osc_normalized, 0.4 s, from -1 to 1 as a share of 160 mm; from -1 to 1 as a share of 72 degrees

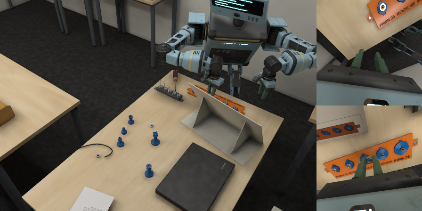R 444 -126 811, 0 -1 -100, -59 -81 0, 19. L 488 153 864, 0 0 -100, -97 -26 0, 34. Base. Camera 1732 -305 1898, -72 -8 -69, -11 99 0

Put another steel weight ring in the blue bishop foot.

[-0.027, 0.167, -0.097, 0.004, 0.002, -0.080, 1.00, 0.000, 0.000, 0.000, 0.000, 0.000, 0.000, 0.37, 0.000, 0.000, 0.000]
